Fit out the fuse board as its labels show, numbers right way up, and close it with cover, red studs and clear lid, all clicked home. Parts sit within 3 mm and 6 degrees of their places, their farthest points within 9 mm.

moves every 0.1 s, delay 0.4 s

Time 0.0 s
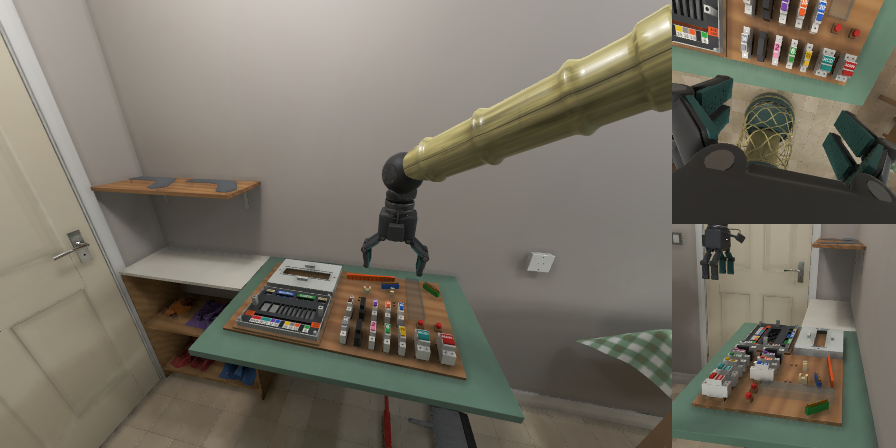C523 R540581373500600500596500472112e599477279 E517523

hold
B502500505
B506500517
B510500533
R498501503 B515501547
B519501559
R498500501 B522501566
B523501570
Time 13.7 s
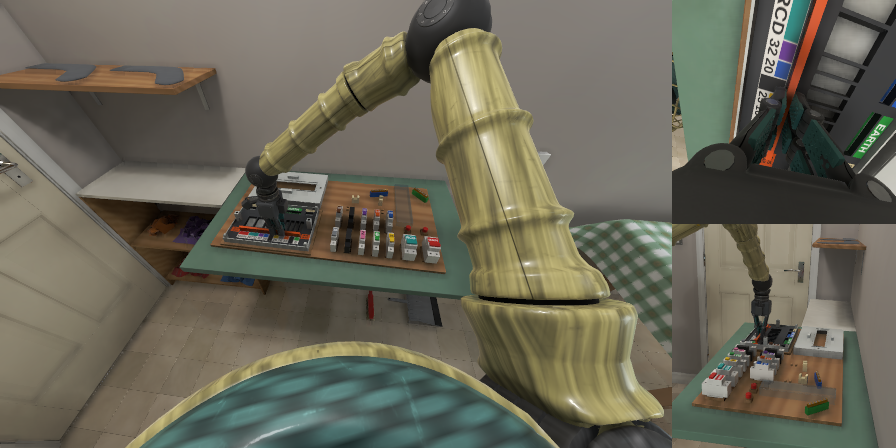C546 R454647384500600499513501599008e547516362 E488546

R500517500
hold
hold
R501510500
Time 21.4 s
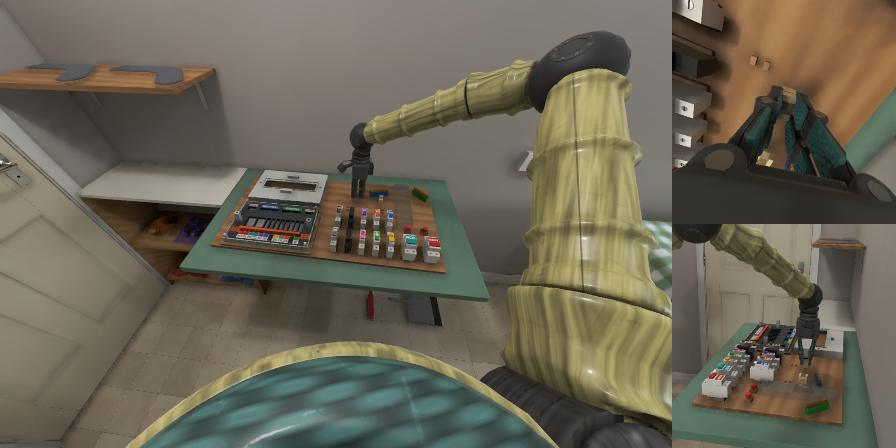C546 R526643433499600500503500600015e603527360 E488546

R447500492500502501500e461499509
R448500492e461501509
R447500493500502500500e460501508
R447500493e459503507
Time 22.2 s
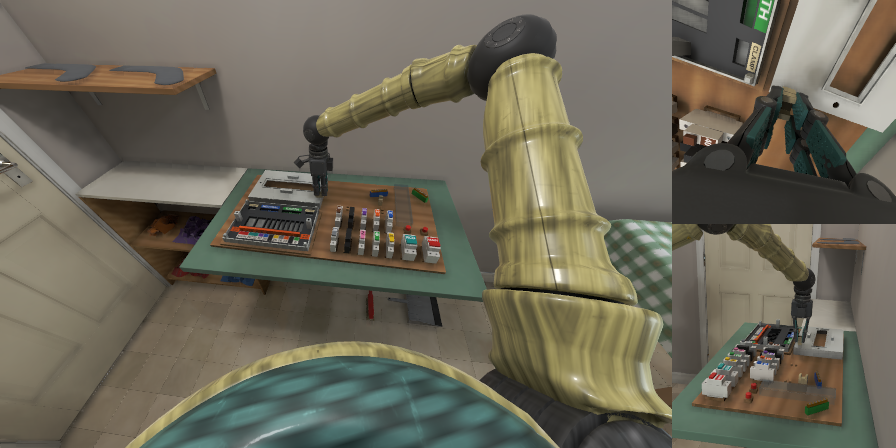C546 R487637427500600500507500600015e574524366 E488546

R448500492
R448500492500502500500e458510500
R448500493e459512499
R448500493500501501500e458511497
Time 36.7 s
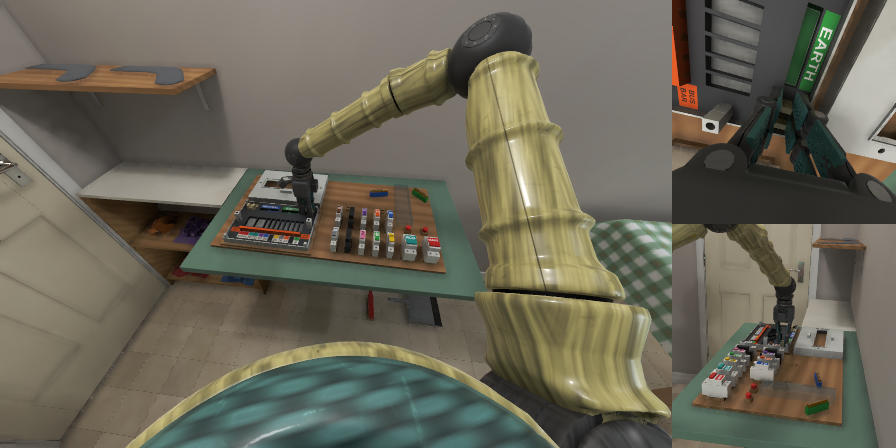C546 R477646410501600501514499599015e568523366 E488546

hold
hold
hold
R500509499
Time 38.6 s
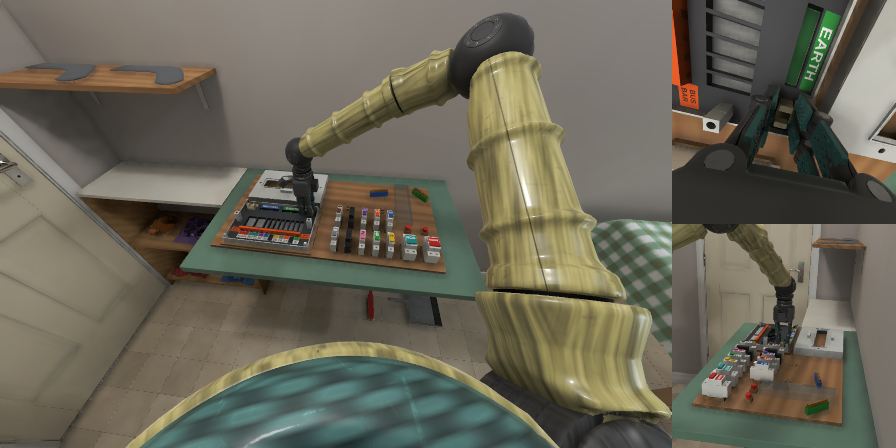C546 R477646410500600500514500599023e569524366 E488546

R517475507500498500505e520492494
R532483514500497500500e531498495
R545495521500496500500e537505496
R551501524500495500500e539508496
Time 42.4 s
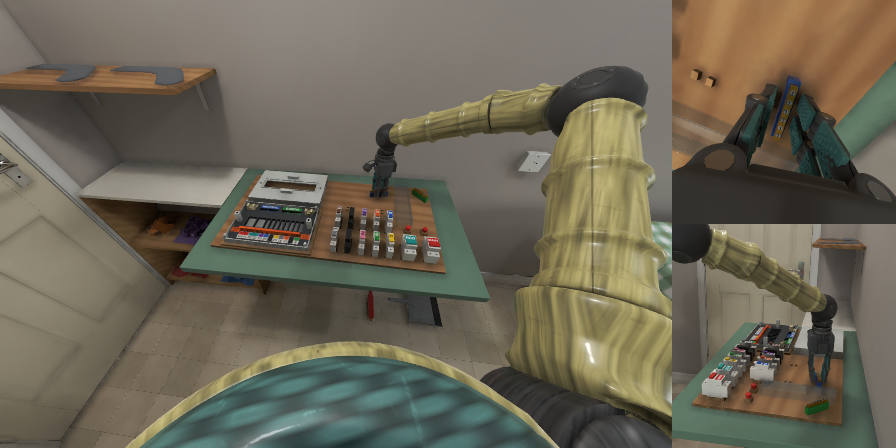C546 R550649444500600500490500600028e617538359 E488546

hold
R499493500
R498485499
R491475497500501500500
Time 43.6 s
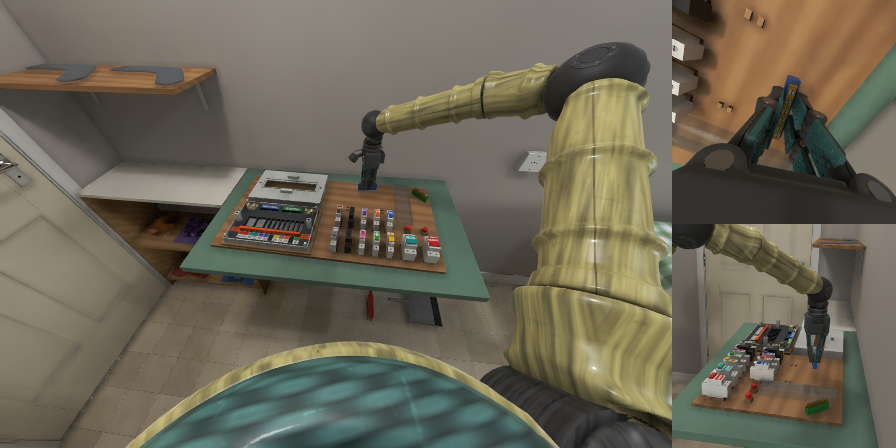C546 R534637440500600500494500600013e611531359 E488546

R445500487500504500500e461496509
R445499487500504500500e460497508
R445500486500503500500e460498507
R445500486500503501500e459499506
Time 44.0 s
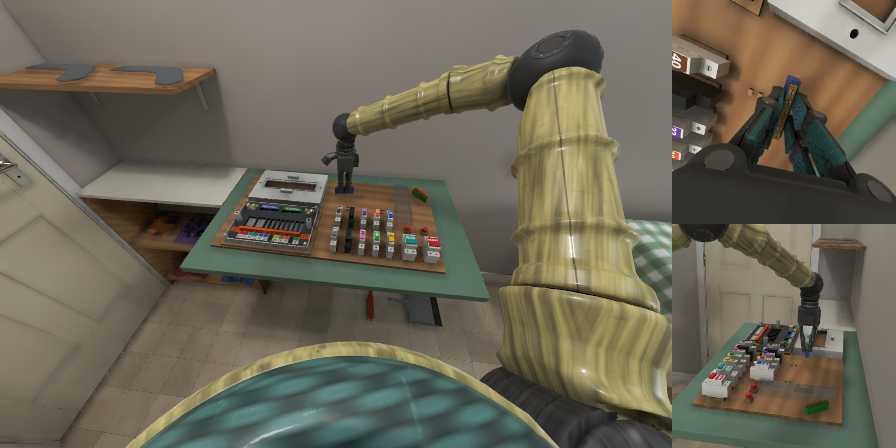C546 R510637433500600500499500600013e595528363 E488546

R445500486500503501500e458500505
R445499487500503500500e458501503
R445499487500503500500e457502502
R446500487500503500500e457503501
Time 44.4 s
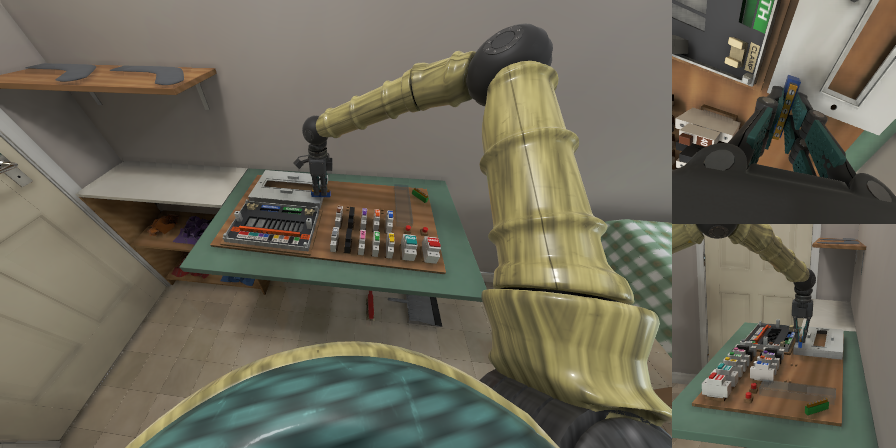C546 R487637428501600500504500600013e578527367 E488546

R446500487500503501500e457503500
R447500487501503501500e457504499
R452501488501503500500e461506498
R467508491
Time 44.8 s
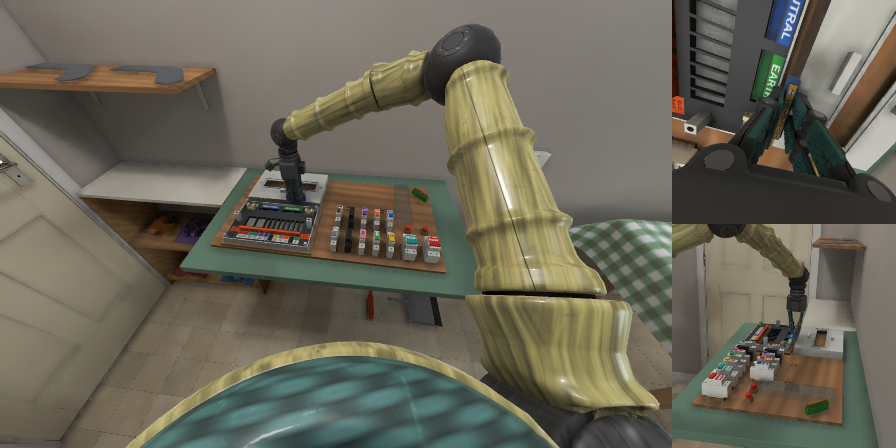C546 R463637422501600500509500600013e559527368 E488546

R483515496500501501500
R495513500
R500507500
hold
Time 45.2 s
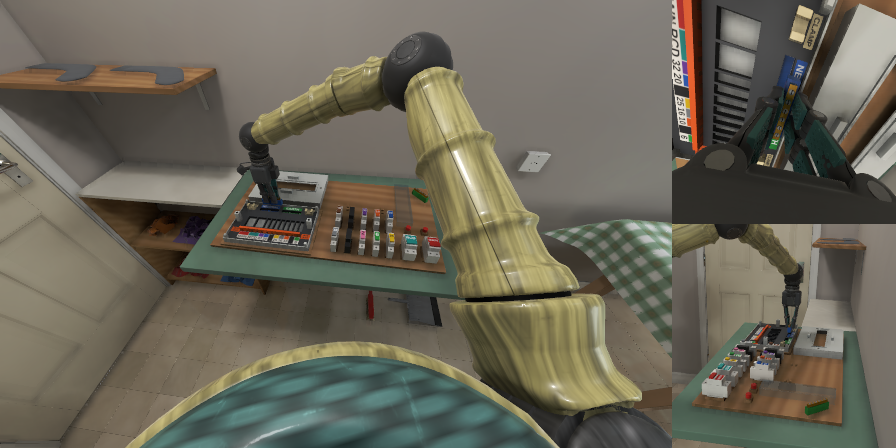C546 R442638416501600500513500599013e541529368 E488546

R500501499
hold
R501501500
hold
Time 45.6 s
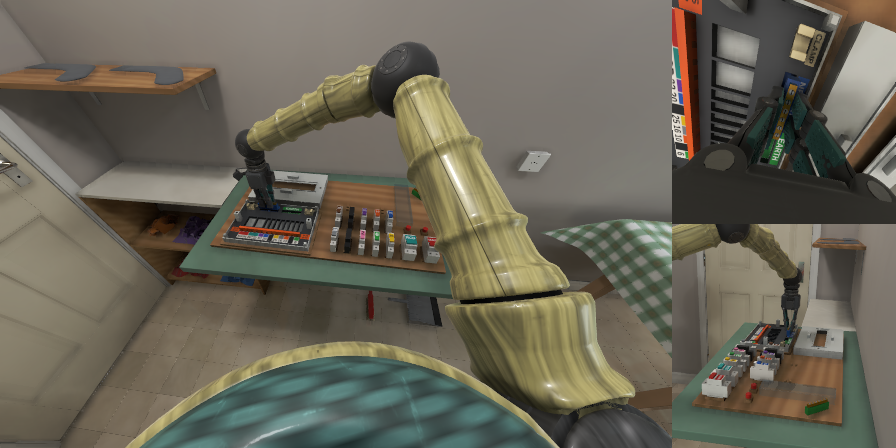C546 R439643416500600500514500599013e536532368 E488546

hold
hold
R499500500499500500500
R499500500498499499500
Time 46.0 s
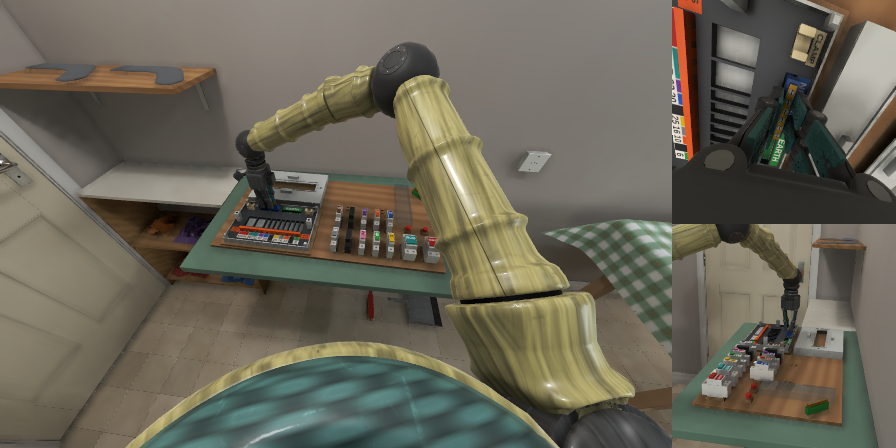C546 R439643416500600500514500599013e536532368 E488546

R499501499498499499500
R499502499499500500500
R500502500
R500502500
R500504500
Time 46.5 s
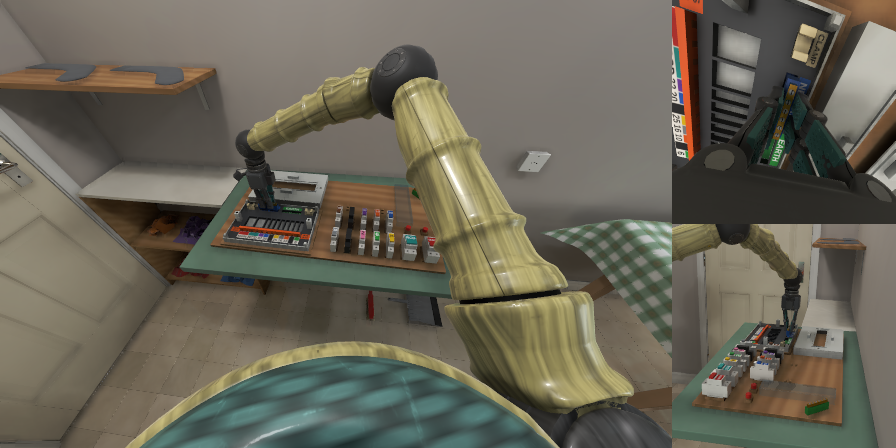C546 R439643416501600498513502599013e536533368 E488546

R500505500
R500506500
R500506500
hold
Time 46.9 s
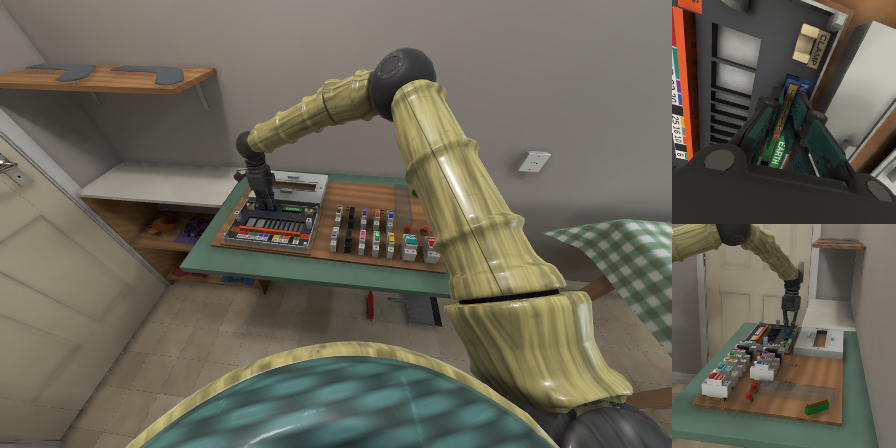C546 R439644416500600498513502599013e535534369 E488546

hold
hold
hold
R500505500
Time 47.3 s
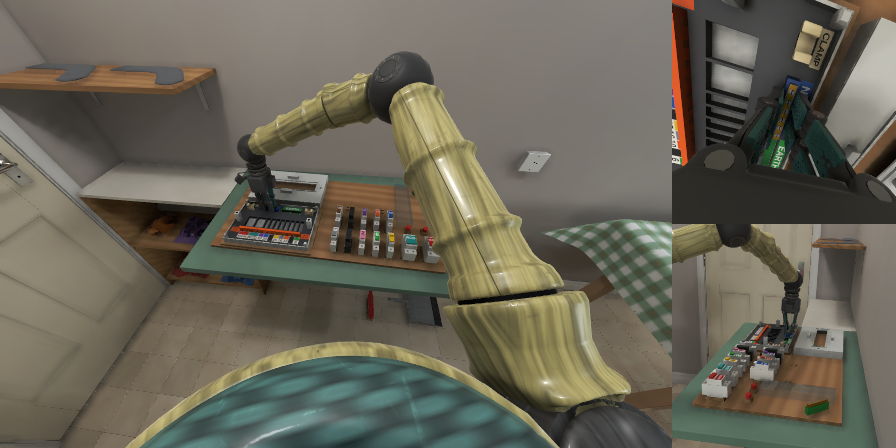C546 R439647416500600498513502599013e535535369 E488546

R500509500
R500512500
R500515500
R500515500
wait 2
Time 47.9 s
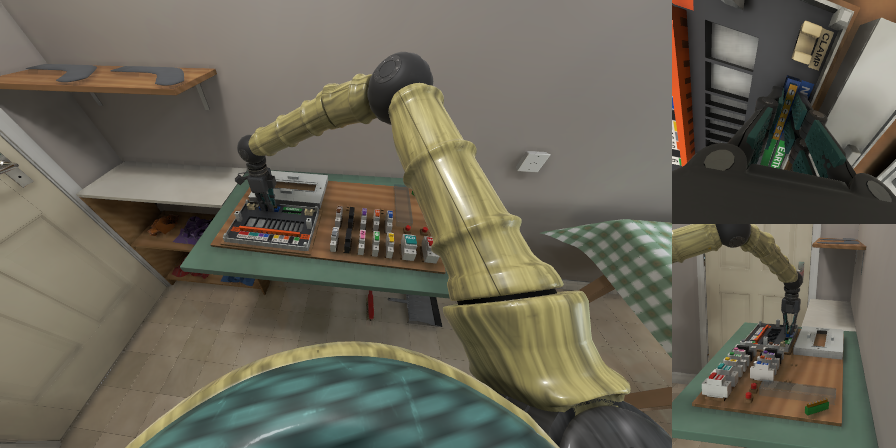C546 R439647416500600498513502599013e535536370 E488546

R500509500e500506502
R500503500e501503501
R500500500
R500498500
hold
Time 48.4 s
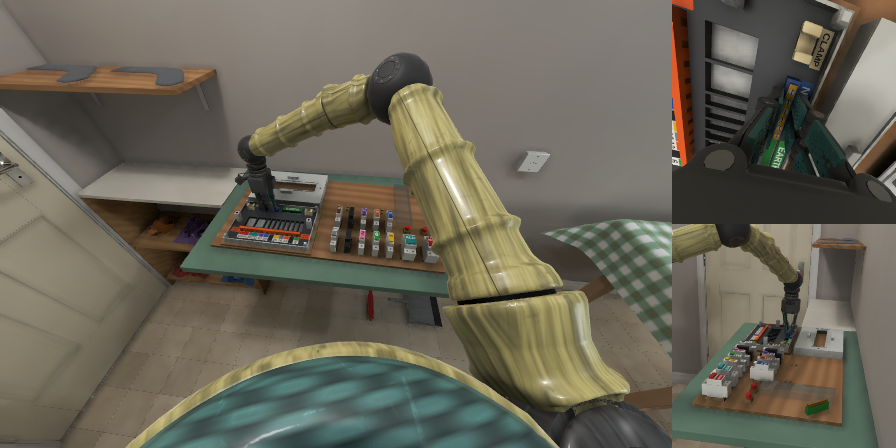C546 R439647416500600498513502599013e534536370 E488546

hold
R500498500500500499510
R500498500500500499508
hold
hold
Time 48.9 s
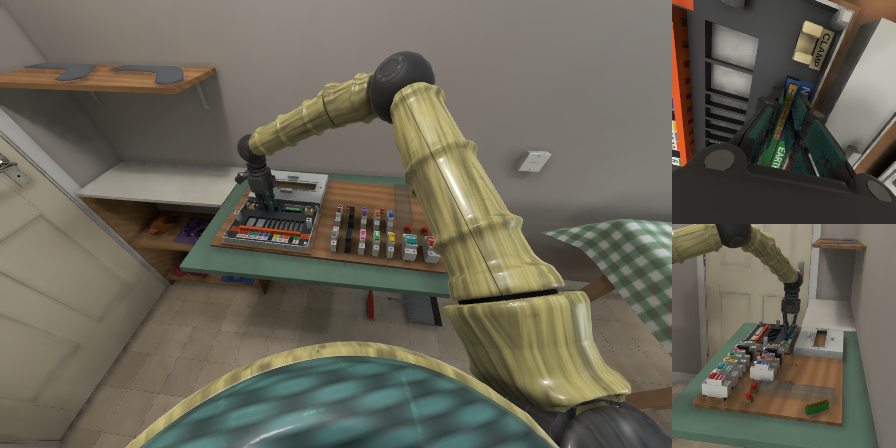C546 R439647415500600498513502599013e536535369 E488546

hold
hold
R499494500
R500486500
R506477499500497500500
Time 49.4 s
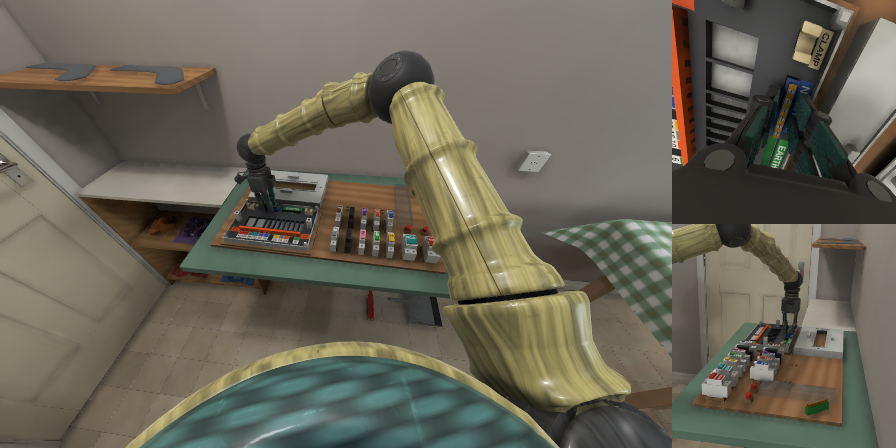C546 R439646416501600498513502599022e535535369 E488546

R514474499500494500507
R526481499500489500500e530489500
R536491498500484500500
R543498498499481500500
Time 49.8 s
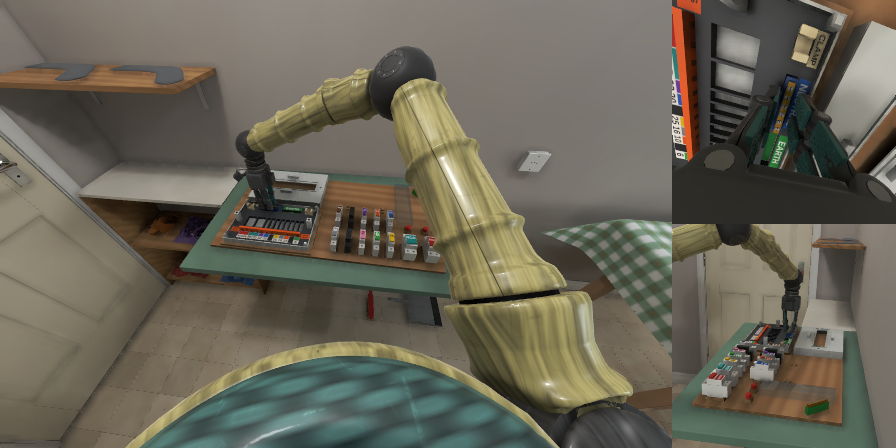C546 R439643416501600498513502599021e535534368 E488546

R543497498499480500500
R543497497500480500500e544498500
R543497497500481500500e545499499
R543498498500481500500e543500497
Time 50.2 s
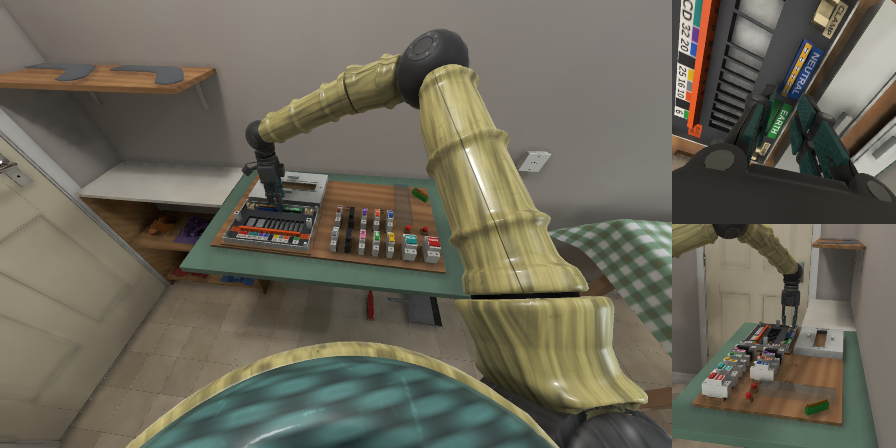C546 R451636415501600498494502600028e547528368 E488546

R542497499500481500500e542500495
R542497498500481500500e542501494
R542496498500481500500e541501493
R542497497499481500500e540502492
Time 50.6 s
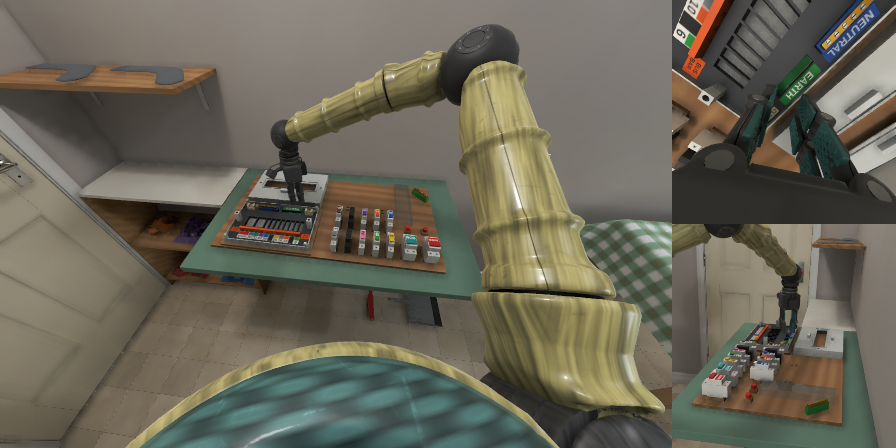C546 R470635414501600499465501594028e566527368 E488546

R542498497499481500500e541503491
R542498498500481500500e540504490
R542498498500481500500e540505488
R543497497500481499500e540506486
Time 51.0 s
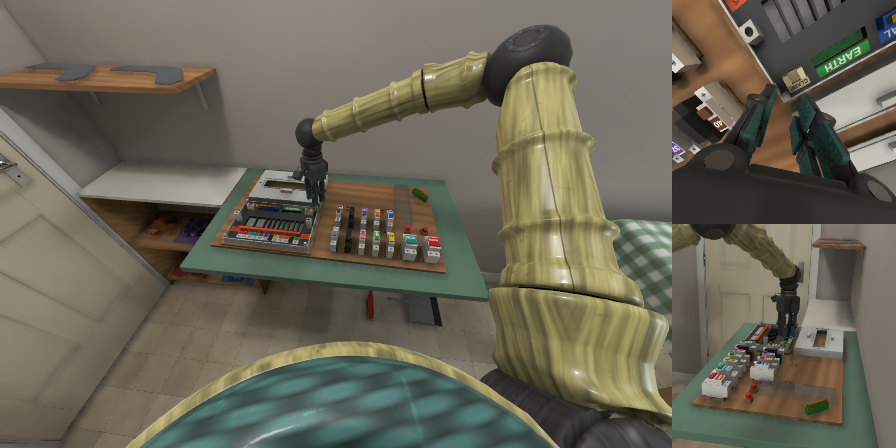C546 R486634414500600500443501582028e584527366 E488546

R543497498500481499500e539506485
R542497498500481500500e538508485
R540498498500481500500
R537501498500483500500
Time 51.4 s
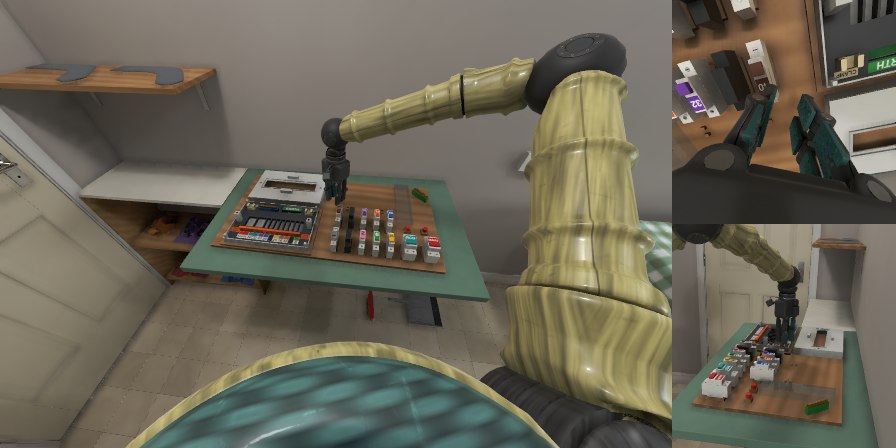C546 R507633413500600499419500559028e603529361 E488546

R531505498500485500500
R519511499500491500500
R509515499500497499500e507510500
R502512500e501507503
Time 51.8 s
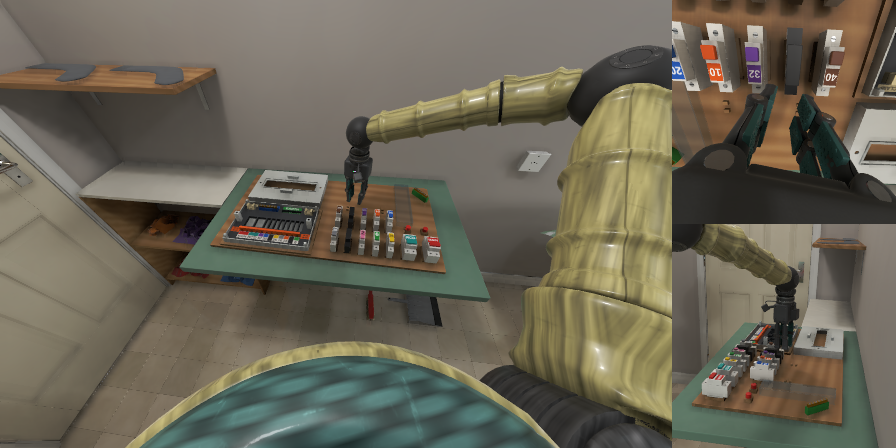C546 R525632413500600500406500534028e619532355 E488546

R500505500
R500500499500500500500
hold
hold
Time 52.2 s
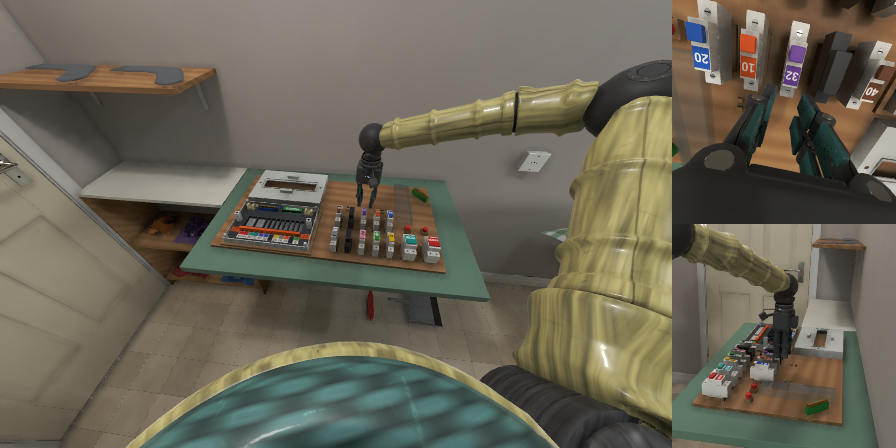C546 R533637412500600500403500523028e627535352 E488546

R499500500
hold
hold
R499494500
R500488500
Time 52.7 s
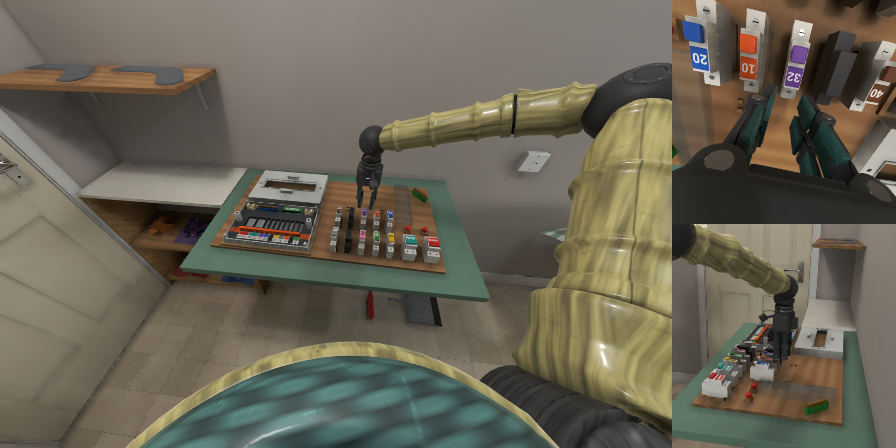C546 R533638412500600500403500523028e627536352 E488546

R504484502500504500500
R508485503500508500500
R512490505500513500500
R514497507500517500500
R515501508500518500500e506502496
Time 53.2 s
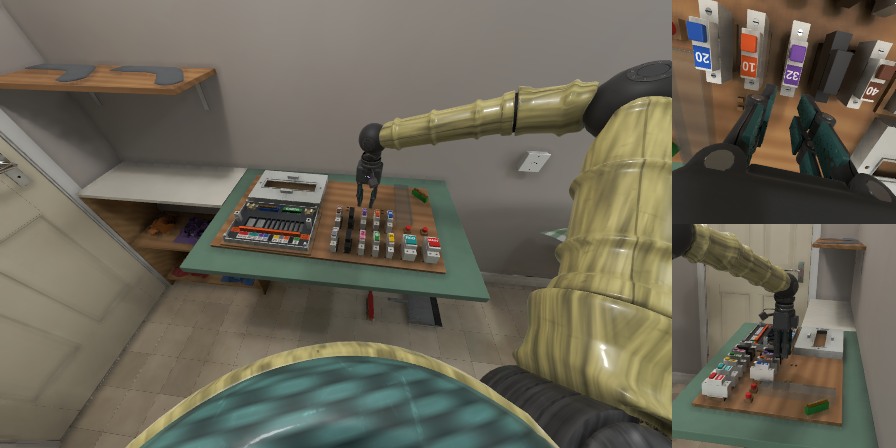C546 R533636412500600500403500523028e627535351 E488546

R516501508500518500500e507503496
R517501507500518500500e507502495
R517501507500518500500e506500495
R516502507500519499500e505500496
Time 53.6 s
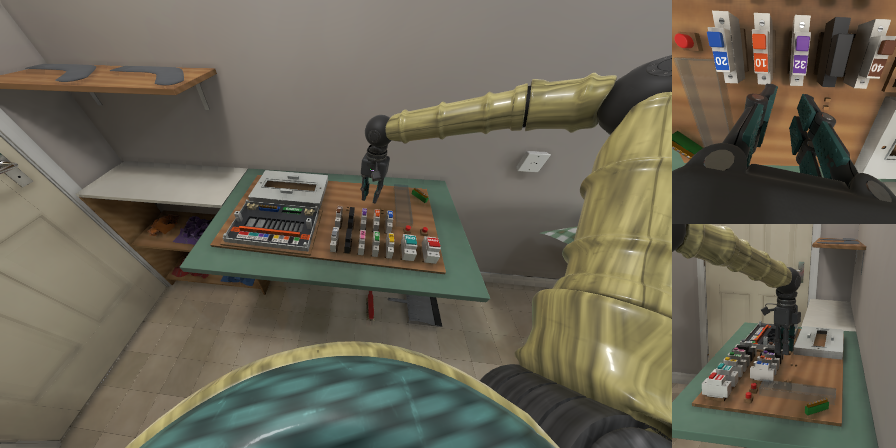C546 R538631414500600500409500540028e630533349 E488546

R516501508500519499500e505500497
R516502508500518500500
R516502507500518500500
R517501507500518500500
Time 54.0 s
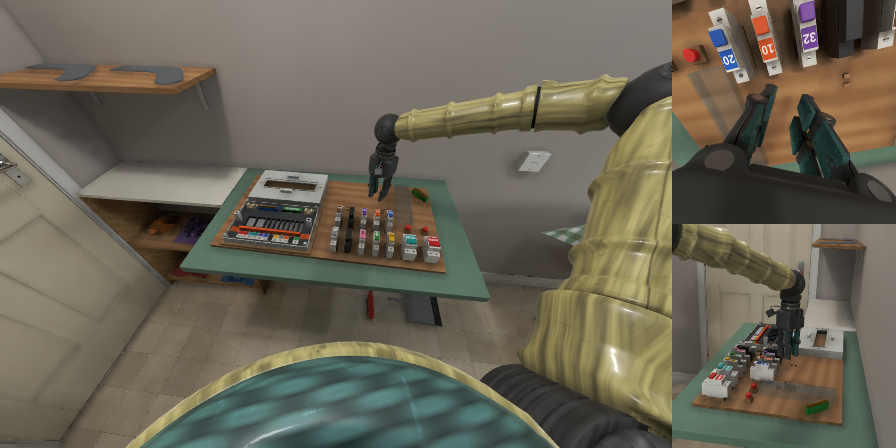C546 R545632418500600500423500564028e633534347 E488546

R516501507501518499500
R516501507501519499500e505502496
R516501508500519500500
R517501508500518500500
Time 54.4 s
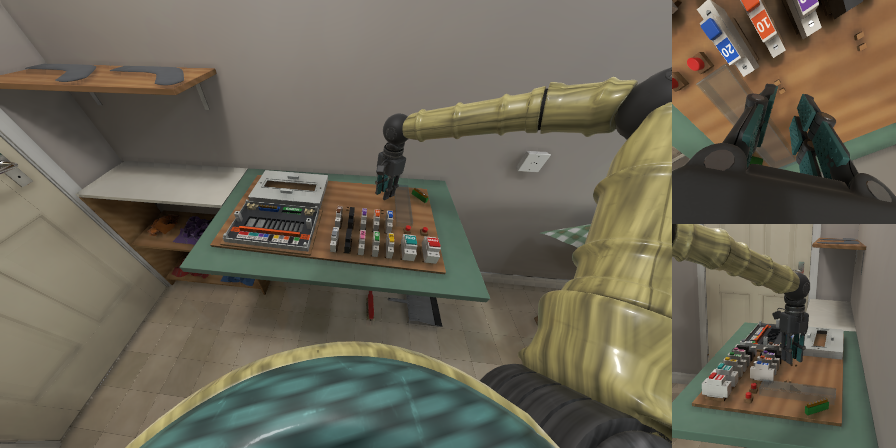C546 R552633421500600499444500583028e635534345 E488546

R517501508500518500500
R516501507500518500500
R516501507500518500500
R517502507500519499500e504502498
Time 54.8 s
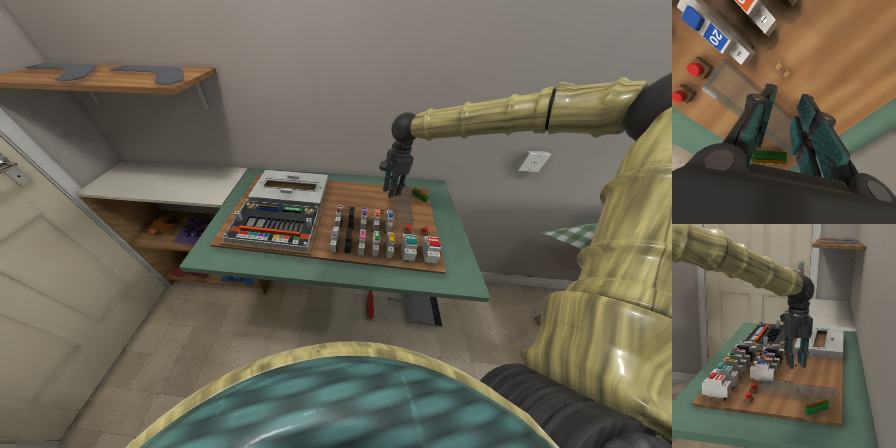C546 R559633425500600500469500595028e638534343 E488546

R516502507500519499500
R516501508500518500500
R516501508500518500500
R516501507500518500500
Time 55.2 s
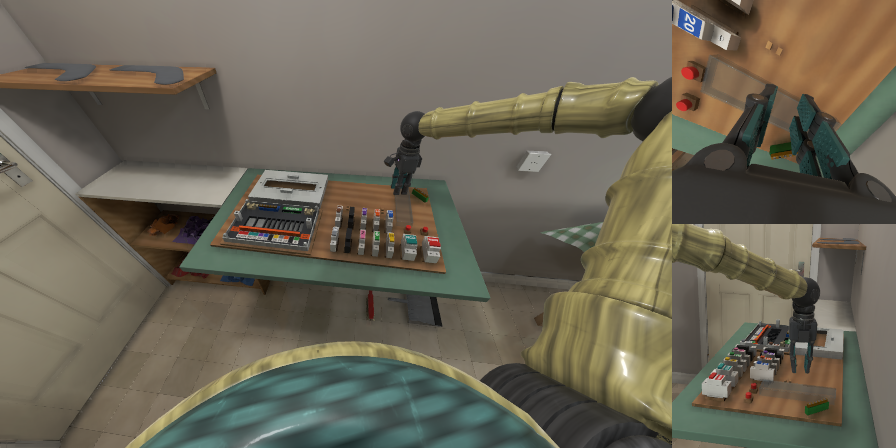C546 R567634428499600500495500600028e639534342 E488546

R517501507501518499500
R516501507501518499500e503502498
R516501507500519500500
R517501508500519500500
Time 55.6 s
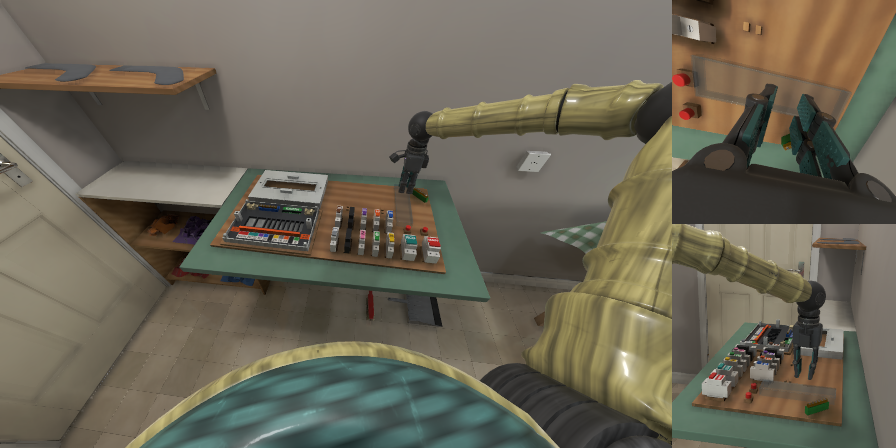C546 R574635432500600499523501597028e640535341 E488546

R517501508500518500500
R515501508500518500500
R515501507500518499500
R515501507501517499500e502502499
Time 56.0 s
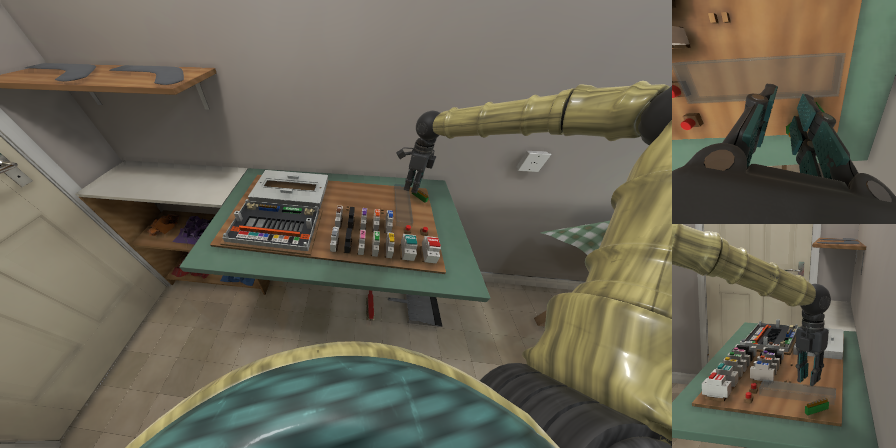C546 R581636435500600500549500587028e642535340 E488546

R514501506501515500500
R511501504500512500500
R507500503500508500500
R502500501500504500500
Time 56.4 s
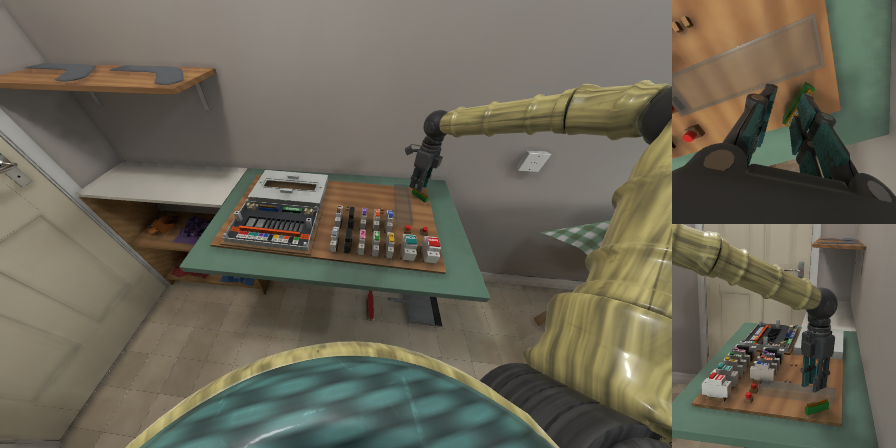C546 R589636439500600500571500570028e641534340 E488546

R500501500
hold
hold
hold
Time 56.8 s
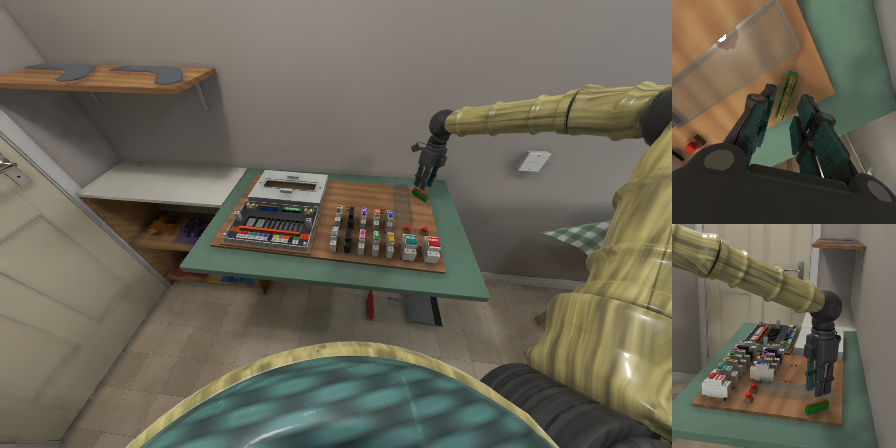C546 R593637441500600500583500556028e642535340 E488546

hold
hold
R500504499
R500509499
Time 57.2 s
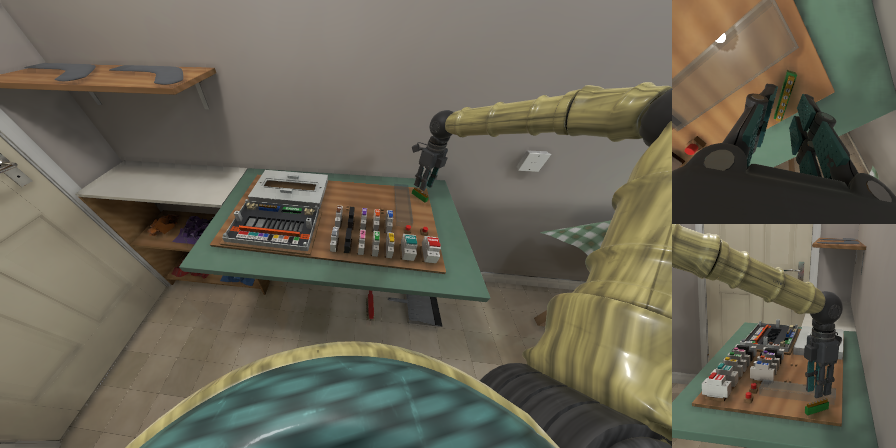C546 R594637441500600500583500555028e642535340 E488546

R500516499
R500520500
R499520500
R499516500e500508504
R499508500
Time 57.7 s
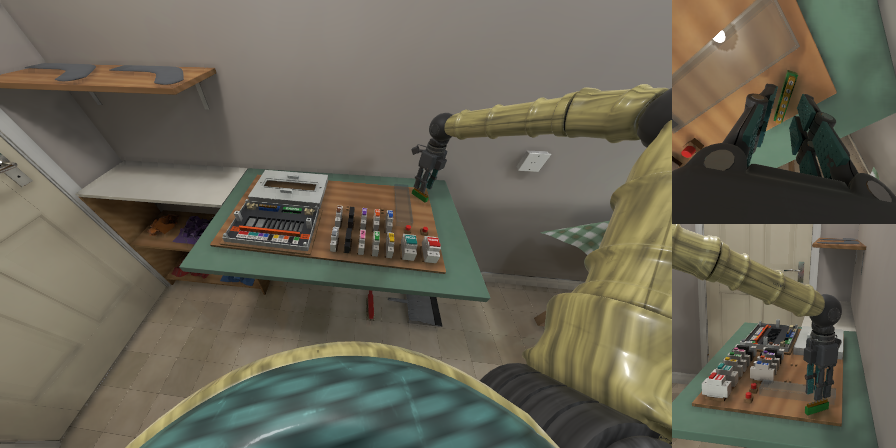C546 R594640441500600500583500555029e642536341 E488546

R500503499
hold
hold
R499499500500500499472
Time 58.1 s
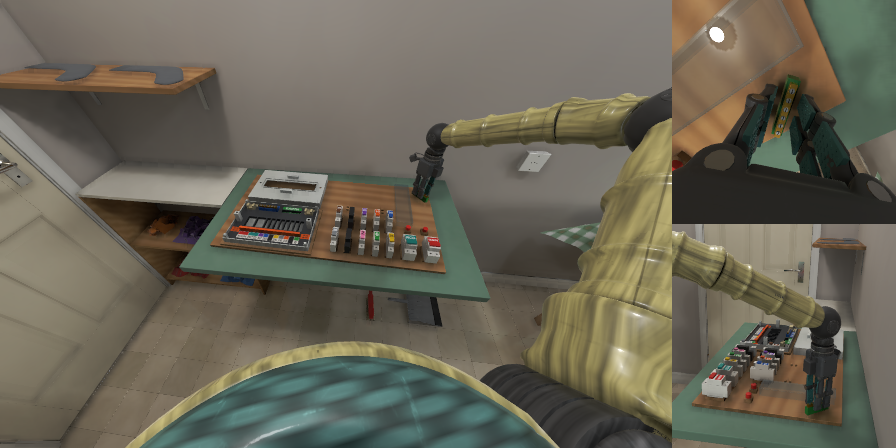C546 R594648441500600500583500555028e641539343 E488546

hold
hold
hold
hold
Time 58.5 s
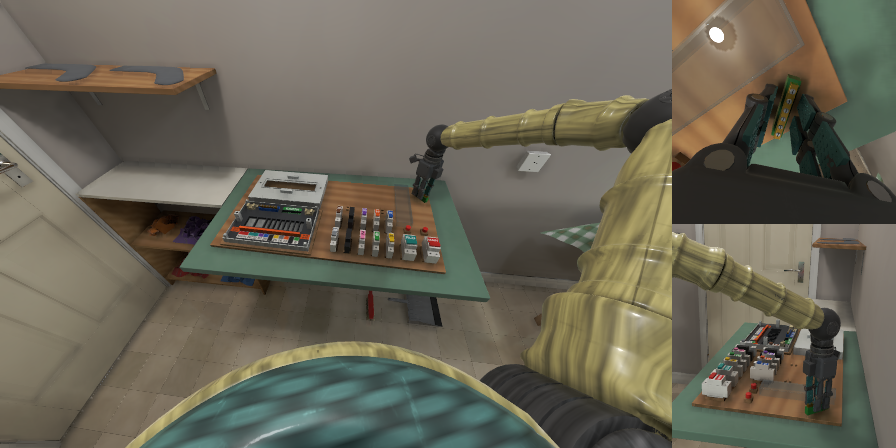C546 R594649441500600500583500555028e641540343 E488546

hold
R500493500
R499485499
R494473498
R486466496500499500500e500487494
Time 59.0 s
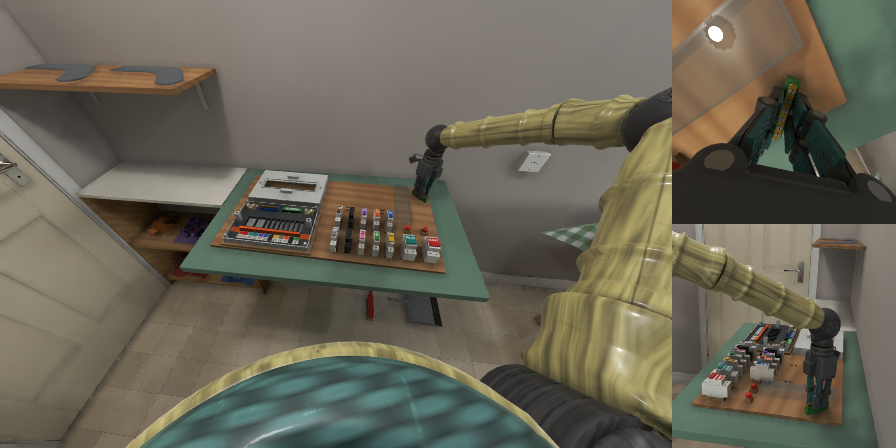C546 R594649441500600500583500555013e641540343 E488546

R469471494500495500500e494487499
R455483491500491500500e486488506
R447494489499489500500e481490511
R445499489499489500500e478492514
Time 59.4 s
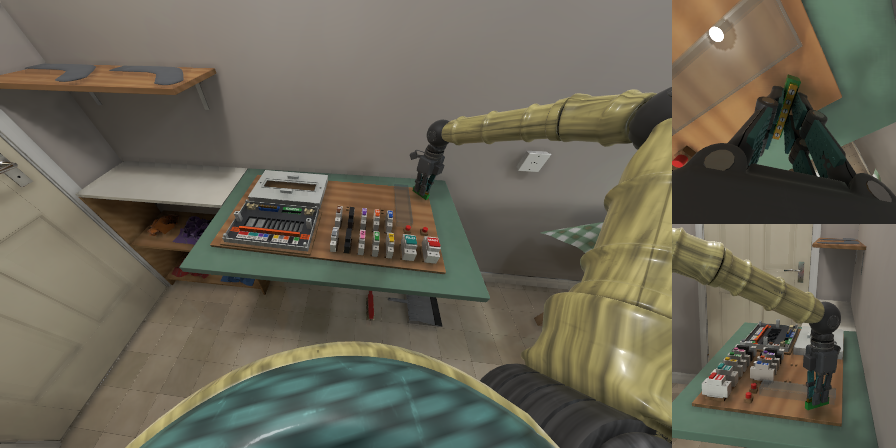C546 R593643441500600500583500555013e641537341 E488546

R444501488500490500500e476493515
R444500488500490501500e475493515
R445500489500490501500e474494515
R445501489500490501500e472495516
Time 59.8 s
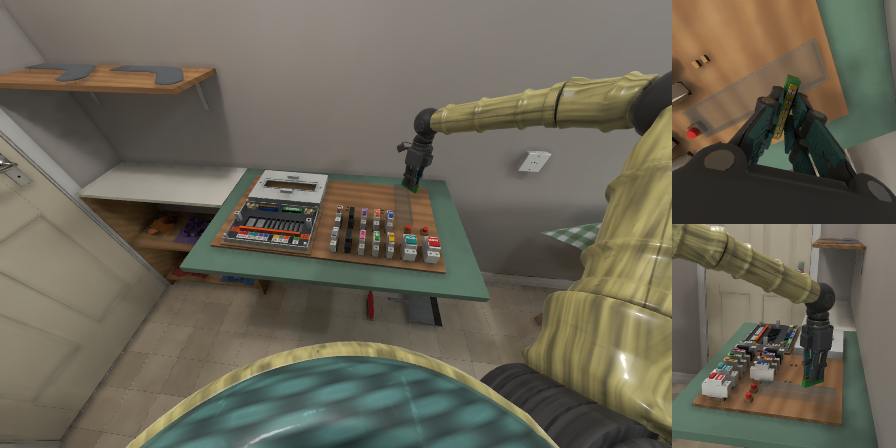C546 R576634437500600500576500564013e636531343 E488546

R445501489500490500500e471495515
R445500488500490500500e470496515
R445501488500490501500
R445501489500490501500
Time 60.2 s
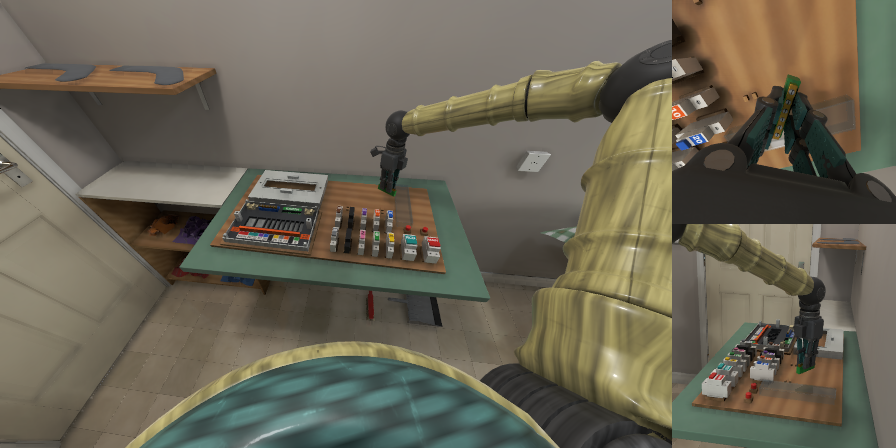C546 R553635432500600500566500575013e625528350 E488546

R445500489500490500500e465497514
R446501489500490500500e465500514
R446501489500490501500e465501513
R446500489500490501500e463501512
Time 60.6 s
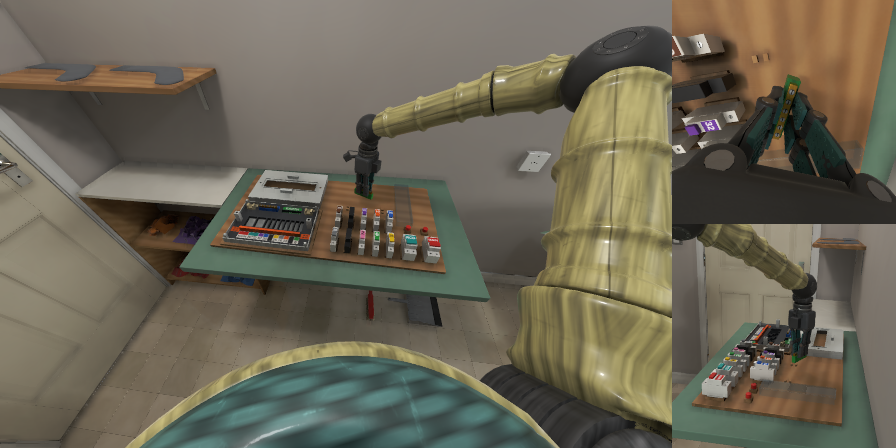C546 R529636427501600500554500584013e611526356 E488546

R445501488500490500500e461502512
R445501488500490500500e461503511
R445500489500490501500e460503509
R446501489500490501500e460505508
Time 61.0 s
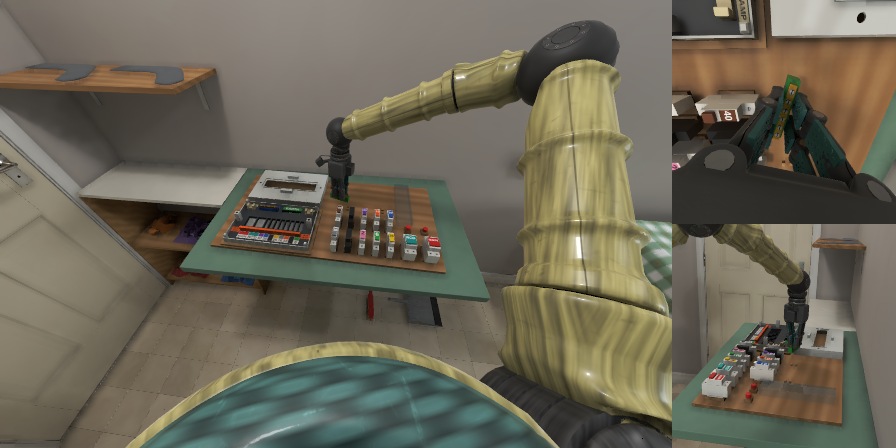C546 R506636422501600500540500591013e595525362 E488546

R448501489500491500500e461506507
R452502490500492500500e464507506
R467510493500494501500
R484515497
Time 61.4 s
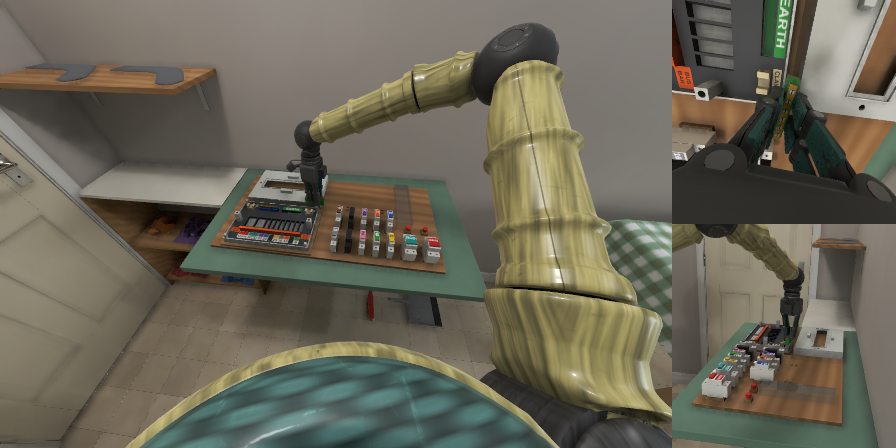C546 R482637417500600500526500597013e577526367 E488546

R496513499500499501500
R500507500
R500503500
hold
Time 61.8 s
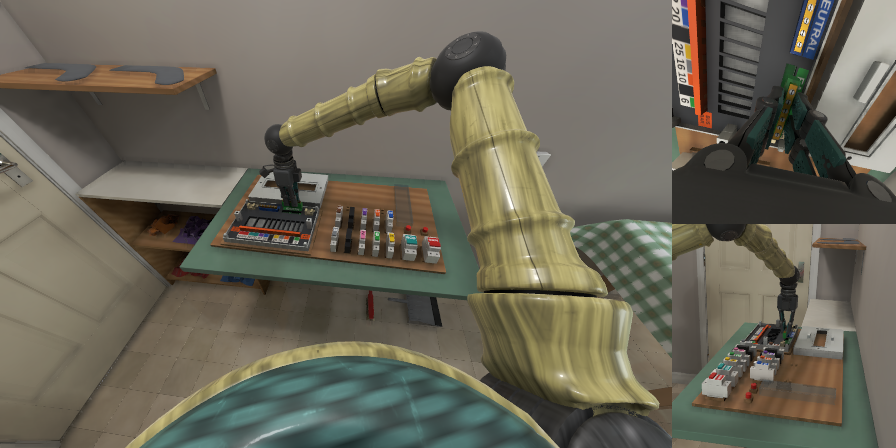C546 R463639413501600500514500599013e562530370 E488546

hold
hold
hold
R500500500
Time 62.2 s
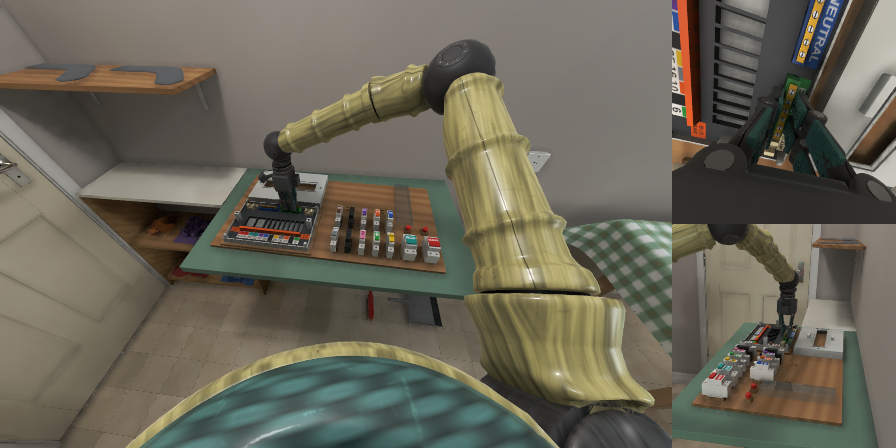C546 R461643412500600499513501599013e560532370 E488546

R500502500499500499500
R500502500
R500502500
R500502499
R500502499
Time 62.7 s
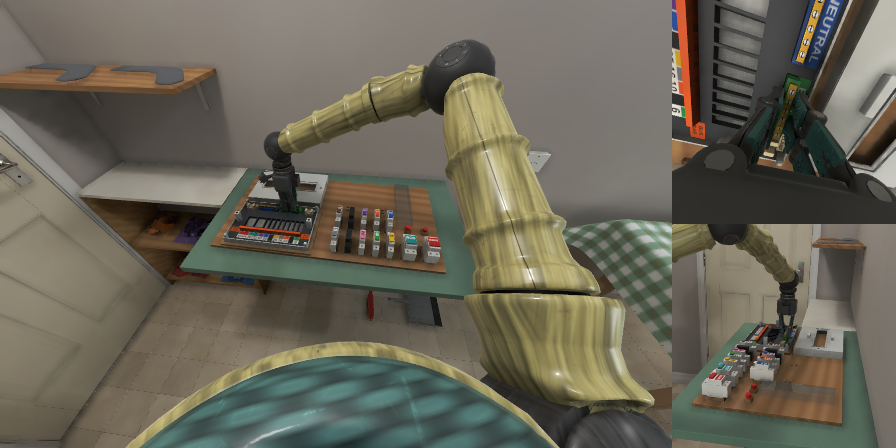C546 R461643413500600499513501599013e560532370 E488546

R500504500
R500506500
R500507500
R500507499
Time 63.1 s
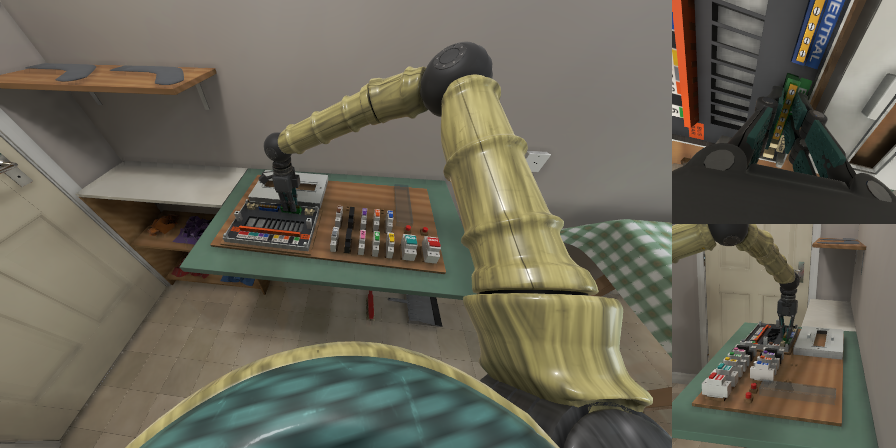C546 R461644413501600499513501599013e560533371 E488546

hold
hold
R500501500
hold
